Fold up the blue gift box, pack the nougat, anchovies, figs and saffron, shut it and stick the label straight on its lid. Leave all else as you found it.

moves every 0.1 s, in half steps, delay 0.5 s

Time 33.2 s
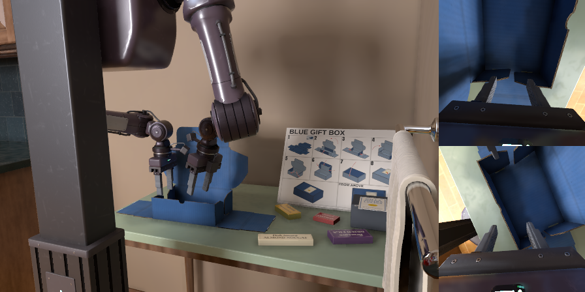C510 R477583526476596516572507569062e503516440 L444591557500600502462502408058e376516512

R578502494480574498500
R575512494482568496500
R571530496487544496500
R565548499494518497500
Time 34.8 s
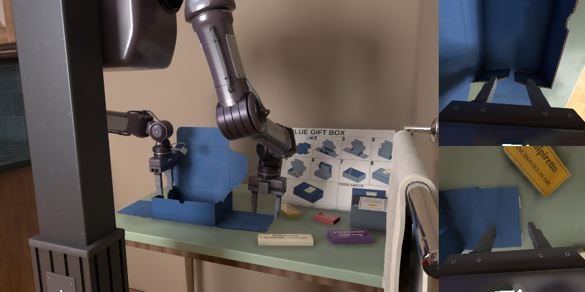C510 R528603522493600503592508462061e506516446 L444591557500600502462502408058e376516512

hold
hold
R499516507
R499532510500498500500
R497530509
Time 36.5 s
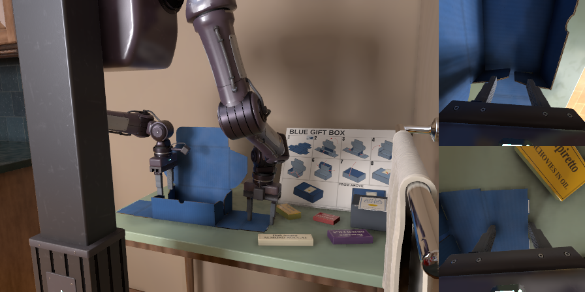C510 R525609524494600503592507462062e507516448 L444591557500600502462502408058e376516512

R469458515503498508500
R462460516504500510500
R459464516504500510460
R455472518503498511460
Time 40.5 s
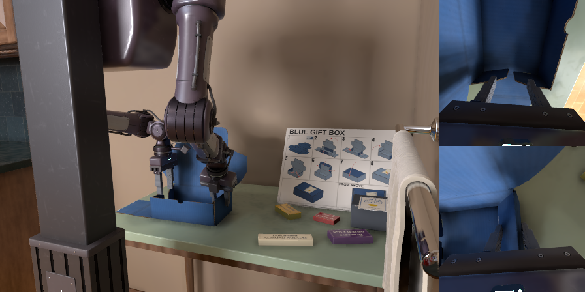C510 R493598542505589545592513463036e480516434 L444591557499600500462500408060e377516511

R515516493499504496500
R515514493500504500500
R514514494502504507500
R514514494504504510500
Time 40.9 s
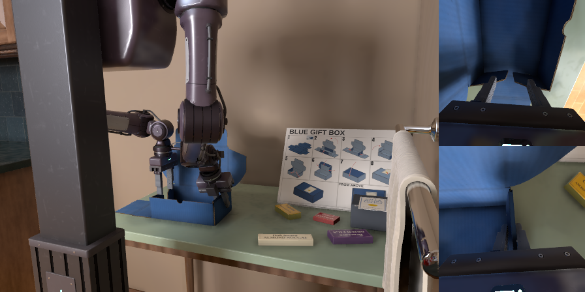C510 R496601542527588540593488464013e485517440 L444591556500600500462500408060e377516511

R514512494504504510500
R515512493501504504500
hold
hold
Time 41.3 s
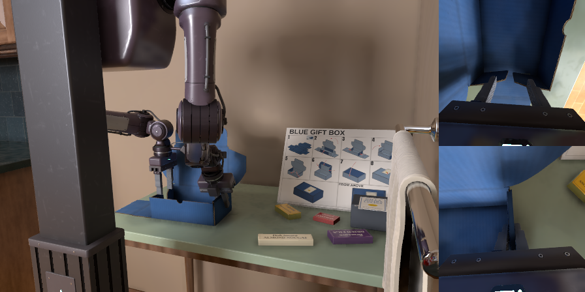C510 R496601542521588542593494465010e485517438 L444591557500600500462500408059e377516511

hold
R506522497 L496482499500498500500
R500530500499500499500 L489458500500492500503
R497540500 L480460509499468499500
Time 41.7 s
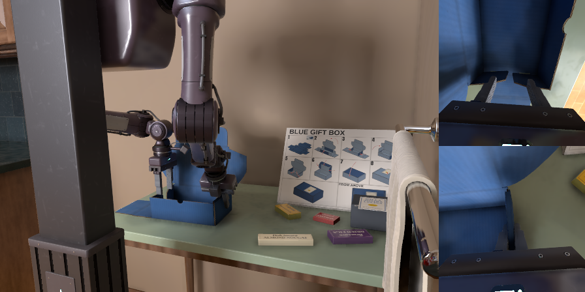C510 R496601542516588545593501463009e484517436 L443591557500600500462500408059e377516511

R497548500 L469478515496442499500
R499552499 L464492518496428499500
R500550497 L464500518496424499500
R499548496 L464502518496424499500
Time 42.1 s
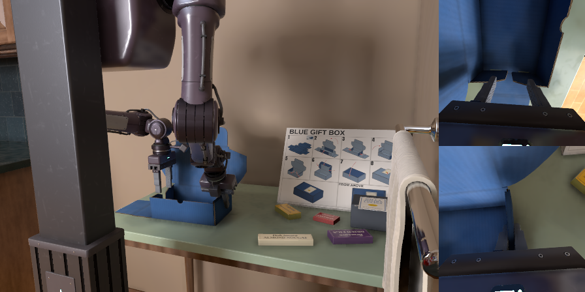C510 R496601542517588544593500463009e484517436 L442588556500600500463500407060e377517510

R499548496 L465500516496426499500
R499548496 L466500518497426500500
L465504519497426500500
L465508522496424499500
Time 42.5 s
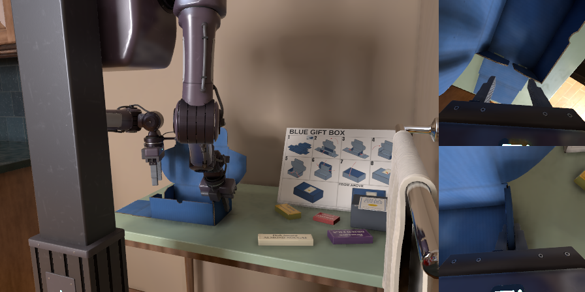C510 R496604543518587546593500463009e484517438 L436583559502600498507498400062e381518499

L466512520496428499500
L462522522497442500500
L458536523497460500500
L457552522499480499500
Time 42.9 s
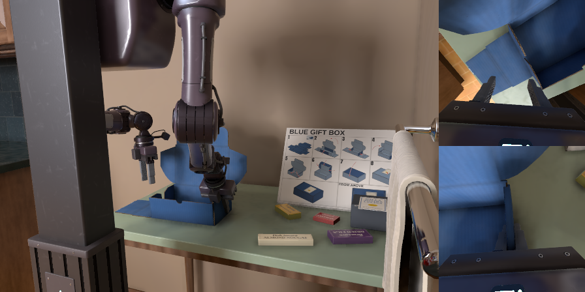C510 R496606543518587545593500463009e484517439 L427583561504600497560495420062e382518492

L459564522
L464566520
L472556517
L486532512
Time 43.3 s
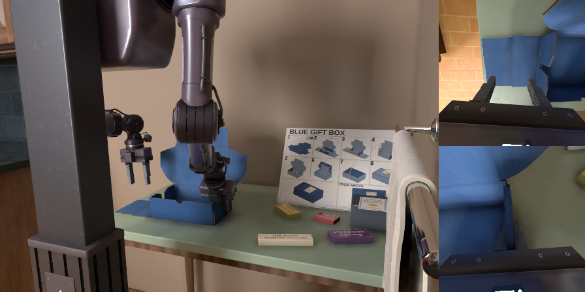C510 R496606543518587545593500463009e484517439 L418587565507600497591493459062e382518488

hold
hold
hold
hold
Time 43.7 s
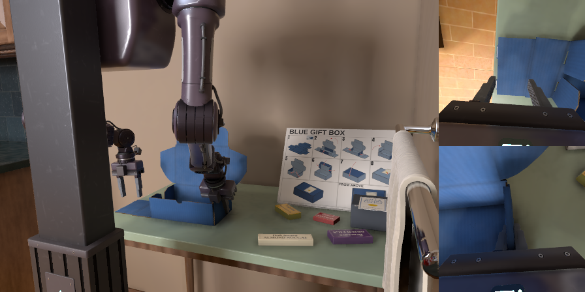C510 R496606543518587545593500463009e484517439 L409600569508600497593492464062e378518492

hold
L503504506
L504504507
L506504508
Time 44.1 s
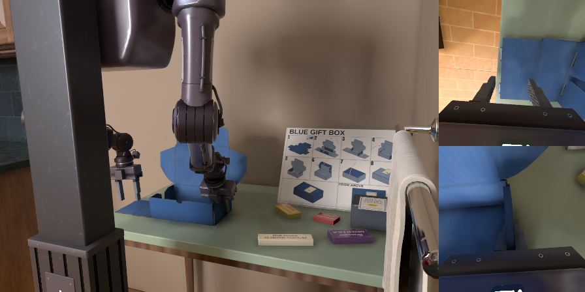C510 R496606543518587545593500463009e484517439 L408603569508600497593492463062e376518494

hold
hold
hold
R499546496
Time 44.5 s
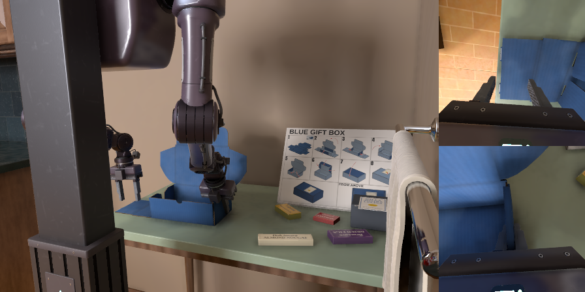C510 R496606543518588545593500463009e484517439 L408603569508600497593492463062e376518494

R499548496
hold
hold
R499548496
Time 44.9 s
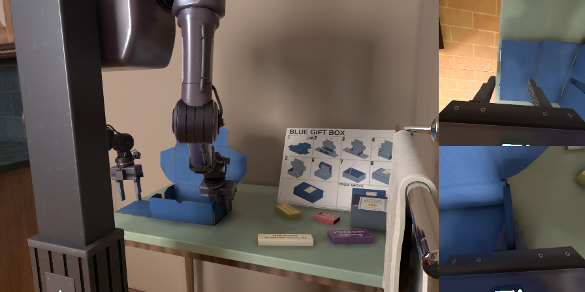C510 R496606543518588545593500463009e484517439 L409603570508600497593492463062e376518495

hold
hold
hold
hold
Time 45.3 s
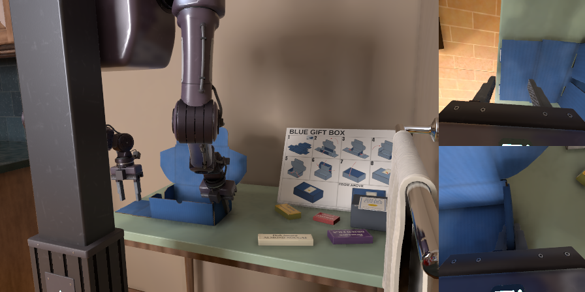C510 R496606543518588545593500463009e484517439 L409603570508600497593492463062e376518495

hold
hold
hold
hold
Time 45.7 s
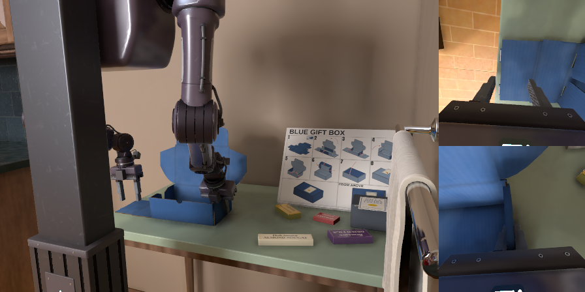C510 R496606543518588545593500463009e483517439 L409603570508600497593492463062e376518495

hold
hold
hold
hold
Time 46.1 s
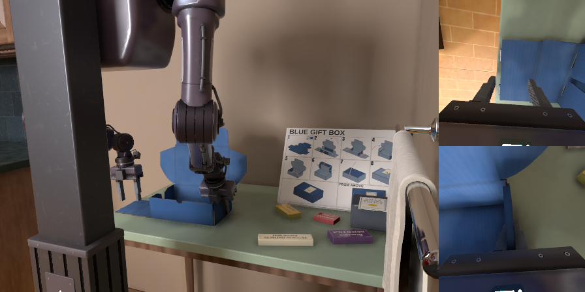C510 R496606543518588544593500463009e483517439 L409603570508600497593492463062e376518495

hold
hold
R499526496
R499508496499498501511
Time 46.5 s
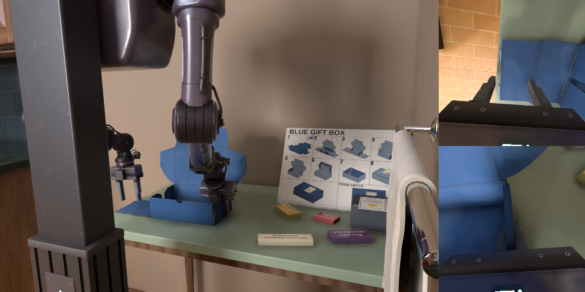C510 R496606543518588544593500463009e483517439 L409603570508600497593492463062e376518495

R497504497
hold
hold
hold
hold
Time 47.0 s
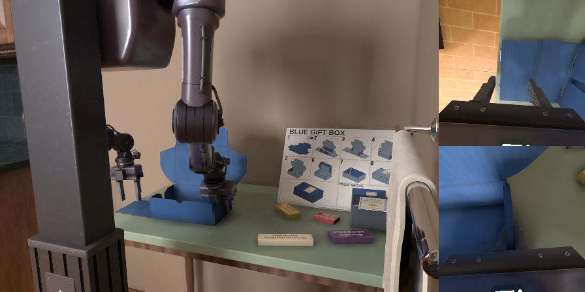C510 R496606543518588544593500463009e483517439 L409603570508600497593492463062e376518495

R504508496499500499500
R507514496497500494500
R508520494496500487500
R510526496496500487500
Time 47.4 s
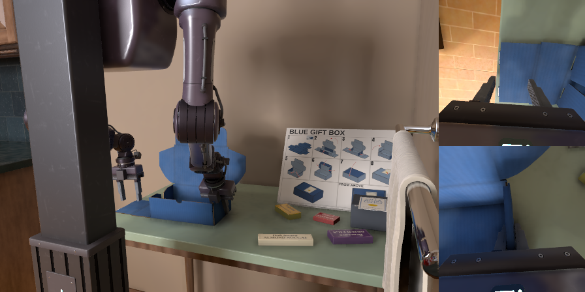C510 R496606543518588544593500463011e483517438 L409603571508600497593492464062e376518495

R508532494498500493500
R507536496501500496500
R507538496
hold
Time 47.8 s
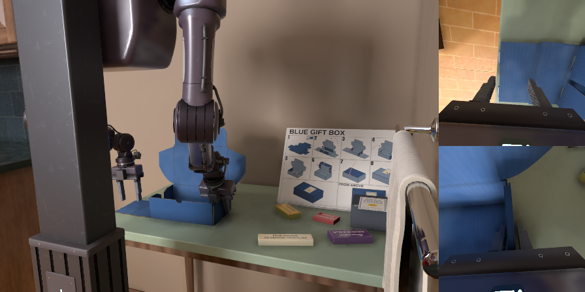C510 R496606543519589542593498463020e483517439 L409603571508600497593492463062e376518495

R506538497
hold
hold
hold
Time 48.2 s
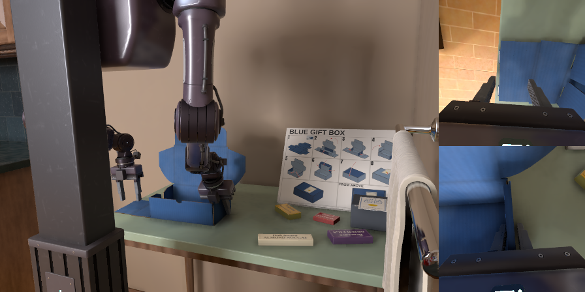C510 R496607542523589540593492464020e484518442 L409603570508600497593492463062e376518495

R503522500507502498500
R500506503509502503500
R497496503511500505500
R496486504513500507500
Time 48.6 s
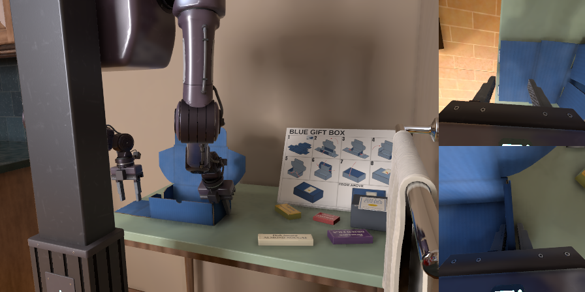C510 R496607542522589539593493464020e484518442 L409603570508600497593492463062e376518495

R500488500
hold
R501498499
hold
hold
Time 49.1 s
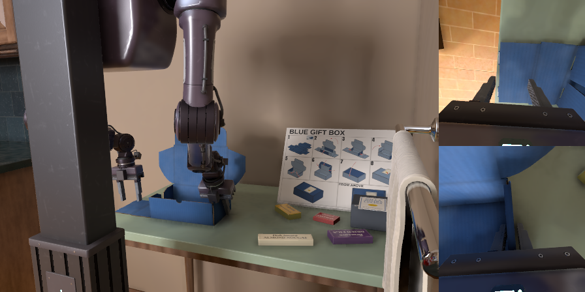C510 R495606543519589540593497464020e483518440 L409603571508600497593492463062e376518495

hold
R501500496
R504500493
hold
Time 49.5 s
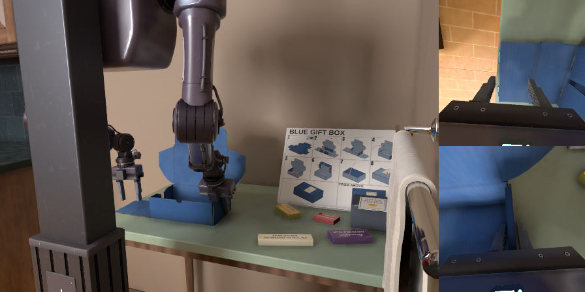C510 R495605543517588544593500463020e483517438 L409603571508600497593492463062e376518495

hold
hold
Le488500513
Le475498523
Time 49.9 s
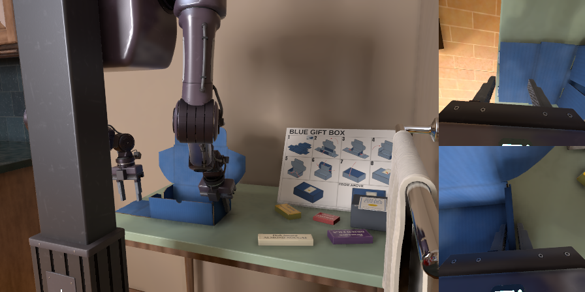C510 R495605543518588544593500463020e483517438 L409603571508600497593492463062e376518495

Le471494530
L501500499500500500500e471492533
Le471492533
Le476494527
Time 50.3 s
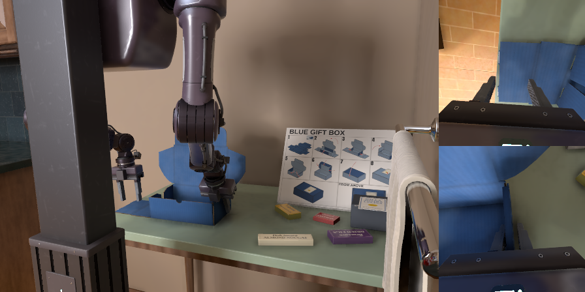C510 R496605542518588544593500463020e483517437 L409603571508600497593492463062e376518495

hold
L500498497
L500498497
hold
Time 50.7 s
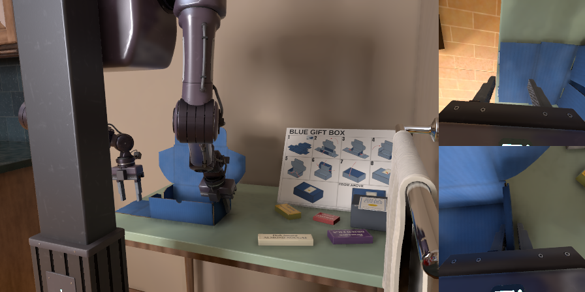C510 R496605542518588544593500463020e483517437 L409603571507600497593492463062e370517500

R500500497500500500486
R500502497 L497508500
R499506499 L493524504
R500510500 L493528504
R501512499 L500520500
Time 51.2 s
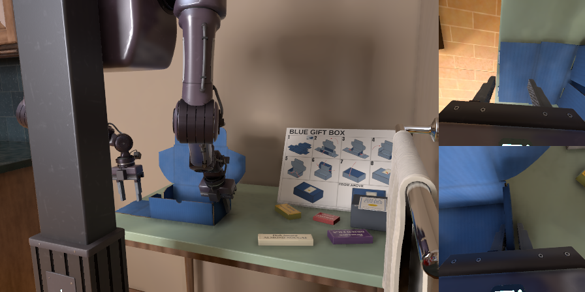C510 R496605542518588544593500463020e483517437 L409603571507600497593492463062e367516503

L510510496
R500514497 L518504493
L521500493
R500514497500500500504 L518500493
